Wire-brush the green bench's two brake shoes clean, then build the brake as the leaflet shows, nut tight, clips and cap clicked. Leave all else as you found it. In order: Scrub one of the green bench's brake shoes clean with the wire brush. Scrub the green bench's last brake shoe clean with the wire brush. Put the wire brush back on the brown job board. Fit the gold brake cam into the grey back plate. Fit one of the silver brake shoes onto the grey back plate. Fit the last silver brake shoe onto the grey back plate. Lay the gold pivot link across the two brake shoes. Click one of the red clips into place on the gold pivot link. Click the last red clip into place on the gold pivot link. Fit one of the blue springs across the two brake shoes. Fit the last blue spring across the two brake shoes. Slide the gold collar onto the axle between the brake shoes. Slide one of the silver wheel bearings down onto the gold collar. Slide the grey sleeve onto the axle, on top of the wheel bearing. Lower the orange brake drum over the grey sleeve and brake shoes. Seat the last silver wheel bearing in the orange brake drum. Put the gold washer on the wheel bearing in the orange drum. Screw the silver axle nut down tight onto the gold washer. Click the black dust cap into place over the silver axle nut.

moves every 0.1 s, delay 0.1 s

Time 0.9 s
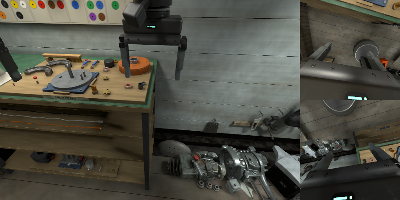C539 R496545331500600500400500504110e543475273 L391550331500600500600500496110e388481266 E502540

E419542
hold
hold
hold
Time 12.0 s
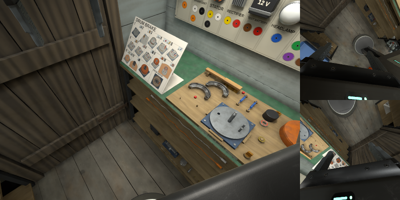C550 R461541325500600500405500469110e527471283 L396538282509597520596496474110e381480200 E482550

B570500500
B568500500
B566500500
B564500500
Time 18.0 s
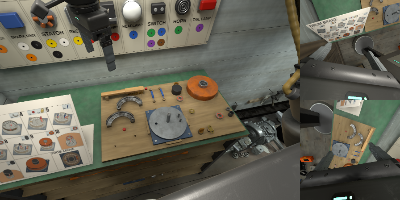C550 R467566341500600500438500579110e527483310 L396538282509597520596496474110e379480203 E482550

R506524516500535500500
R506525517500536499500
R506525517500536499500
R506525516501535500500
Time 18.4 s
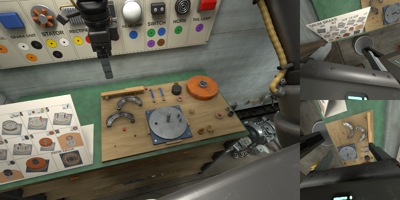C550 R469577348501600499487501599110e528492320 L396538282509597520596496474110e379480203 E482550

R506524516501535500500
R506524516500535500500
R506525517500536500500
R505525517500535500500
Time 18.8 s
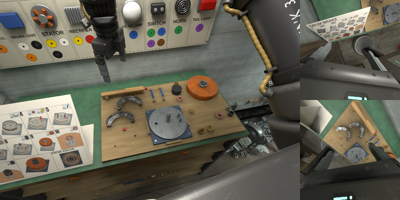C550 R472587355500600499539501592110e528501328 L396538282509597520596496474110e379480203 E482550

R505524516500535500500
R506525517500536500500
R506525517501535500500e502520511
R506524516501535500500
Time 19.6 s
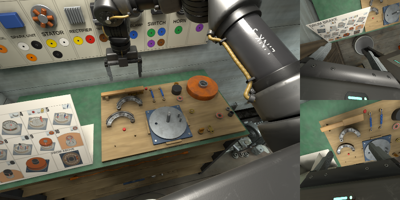C550 R477608369500600499599500512110e530522340 L396538282509597520596496474110e380480203 E482550

R506525517500536500500
R506525516501536500460
R505525516501535500460
R506524516500535499460
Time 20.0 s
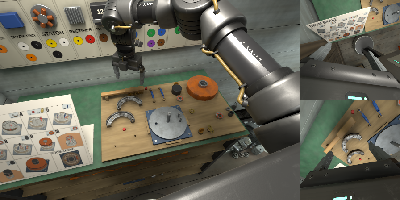C550 R479619377500600500592500460110e529533343 L396538282509597520596496474110e379480203 E482550

R506525517500536500460e491520500
R505524517501535500460e492517499
R506524516501535500470
R506524516500534500500
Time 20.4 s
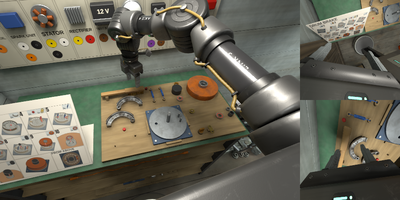C550 R482630384500600500559500419056e526542343 L396538282509597520596496474110e380480203 E482550

R505520514500528500500
R503514510500521500500
R502508505500513500500
R501504502501506500500
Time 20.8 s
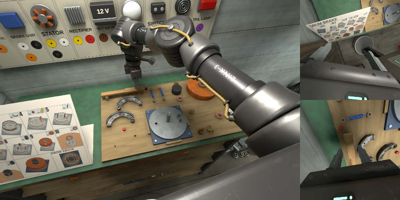C550 R484637389500600499524499403047e521552342 L396538282509597520596496474110e380480203 E482550

hold
hold
R500500501500500500500
hold
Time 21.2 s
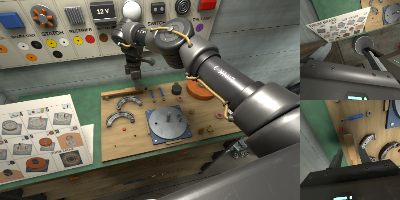C550 R484638389500600500521500402047e521554342 L396538282509597520596496474110e379480203 E482550

hold
hold
hold
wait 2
R500507499
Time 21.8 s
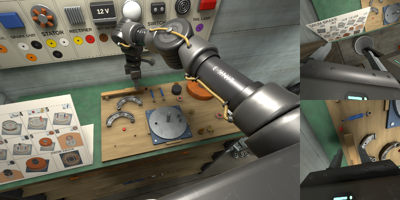C550 R484638389500600500521500402047e520554341 L396538282509597520596496474110e379480203 E482550

R499514498499499500500
R499519498
R499519499500499500500
R500517499
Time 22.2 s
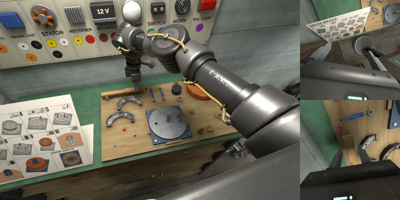C550 R483643389500600499522499402047e518558340 L396538282509597520596496474110e380480203 E482550

R500512499
R500507500
R500503500
R500501500
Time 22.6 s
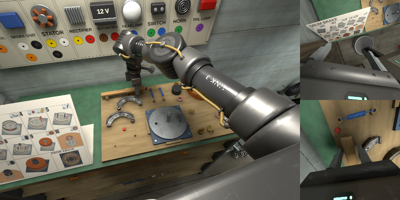C550 R483649389500600499522499403047e517562339 L396538282509597520596496474110e380480203 E482550

hold
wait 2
R501500500500500500460
R501500500500500500460
R500500500500500500460
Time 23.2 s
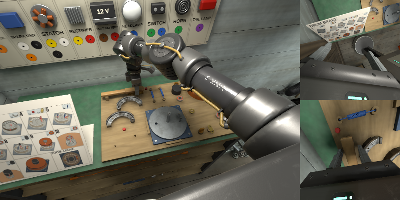C550 R483649389500600499522499403047e517562339 L396538282509597520596496474110e380480203 E482550

R500499500500500500464
hold
hold
R500500500
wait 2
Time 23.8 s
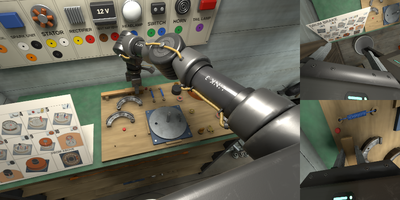C550 R483649389500600499522499403029e517562339 L396538282509597520596496474110e380480203 E482550

hold
R500487500
R500476498500498500500
R499474489500490500500
R498480478500480500500
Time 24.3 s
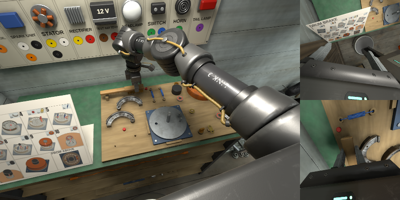C550 R483644388500600500523500403029e519558341 L396538282509597520596496474110e380480203 E482550

R497487472500472500500
R496494468500467500500
R496498466499466500500
R495498465499465500500e511486503
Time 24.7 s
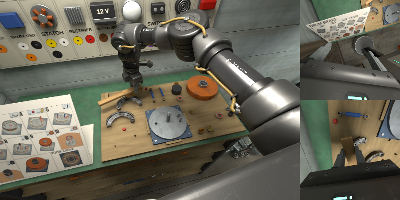C550 R482638378501600500558500418029e530549345 L396538282509597520596496474110e379480203 E482550

R496498465499465500500e509485502
R496499464499465500500e504486500
R496499465500465500500
R496499466500466500500
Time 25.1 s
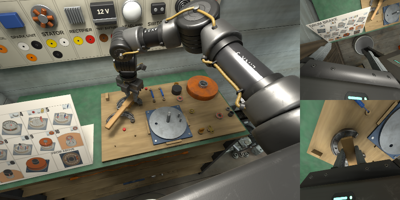C550 R480638363501600500591499458029e534544346 L396538282509597520596496474110e379480203 E482550

R497498472499473500500
R498499480499480500500
R498499488499488500500
R499499493500493500500
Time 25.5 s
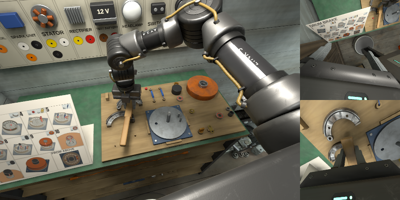C550 R479638351501600500600499498029e533540346 L396538282509597520596496474110e380480203 E482550

hold
hold
hold
hold
hold
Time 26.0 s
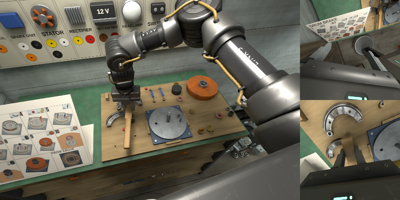C550 R479637349501600500600499504029e533540345 L396538282509597520596496474110e380480203 E482550

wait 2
R500503500499500501500
R500508500
R500511500
R500513500
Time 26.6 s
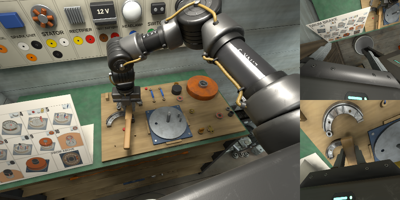C550 R478640349500600500600500504029e533541346 L396538282509597520596496474110e379480203 E482550

R500511500
R499507501
R493503504
R484503507
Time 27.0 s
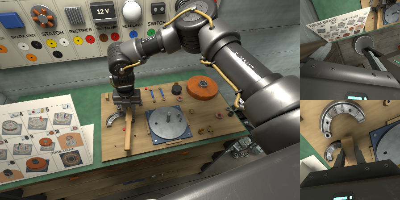C550 R478643350500600500600500504029e532544346 L396538282509597520596496474110e379480203 E482550

R469503507
R457503502
R454503488
R459503477
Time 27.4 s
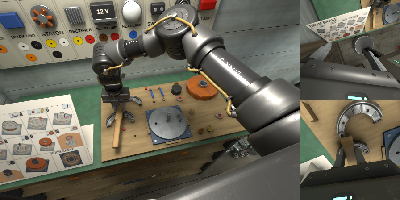C550 R464643351500600500600500504029e521546341 L396538282509597520596496474110e379480203 E482550

R471503474
R485503480
R498503495
R507503510
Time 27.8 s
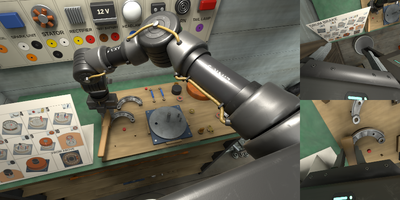C550 R454643343500600500600500504029e510548336 L396538282509597520596496474110e380480203 E482550

R522503522
R535503526e531495518
R546503519e539492520
R548503506
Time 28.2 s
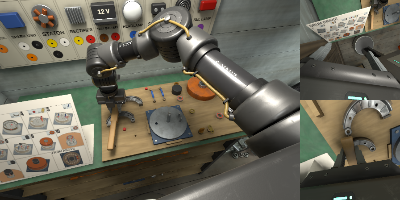C550 R464643351500600500600500504029e517547340 L396538282509597521596496474110e380480203 E482550

R539503496
R525503493
R506503498
R489503504
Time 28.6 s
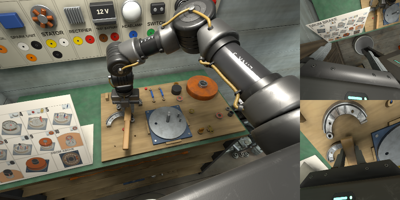C550 R477643350499600500600501504029e531544346 L396538282509597520596496474110e379480203 E482550

R470503506
R458503501
R455503488
R459503477
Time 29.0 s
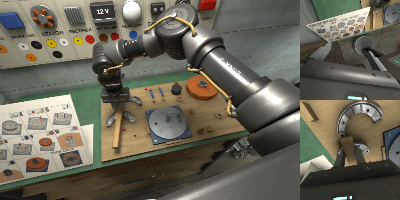C550 R464643351500600500600500504029e520546341 L396538282509597520596496474110e379480203 E482550

R471503474
R485502480
R497502495
R508503511
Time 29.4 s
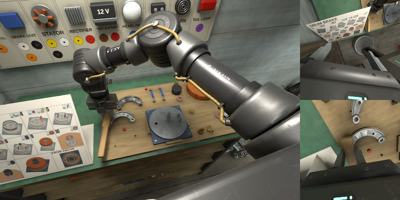C550 R454643343500600500600500504029e510548335 L396538282509597520596496474110e380480203 E482550

R522502523
R535502526
R545502518e539494520
R548502506e544492520
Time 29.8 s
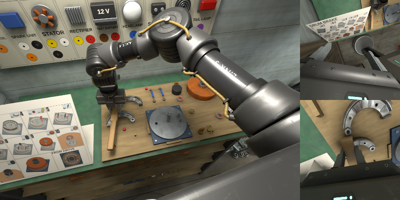C550 R464643351500600500600500504029e517547340 L396538282509597520596496474110e380480203 E482550

R539502496e535494514
R524502493
R506502498
R488502505
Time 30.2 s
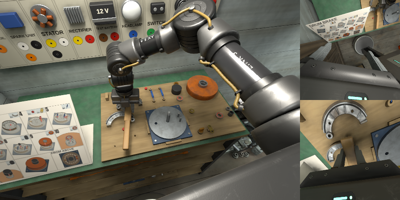C550 R477643350499600500600501504029e531544346 L396537282509597520596496474110e379480203 E482550

R470502506
R457502501
R454502488
R459502477
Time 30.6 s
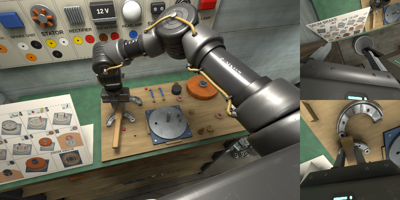C550 R464643351500600500600500504029e520546341 L396538282509597520596496474110e380480203 E482550

R473502475
R485502480
R498502496
R507502511
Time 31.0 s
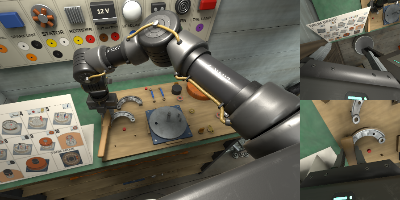C550 R454643343500600500600500504029e510547336 L396538282509597520596496474110e380480203 E482550

R522502523
R534502526
R545502518
R548502506e544492520
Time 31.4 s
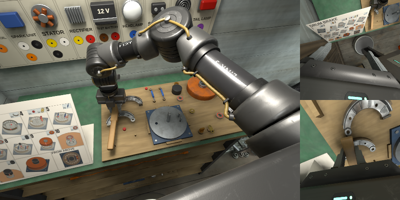C550 R464643351500600500600500504029e517547340 L396538282509597520596496474110e380480203 E482550

R540502496
R525502492
R505502498
R488502505
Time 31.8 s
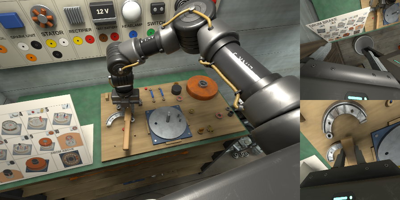C550 R477643350499600500600501504029e531544346 L396538282509597520596496474110e379480203 E482550

R470502506
R458502501
R455502489
R459502477
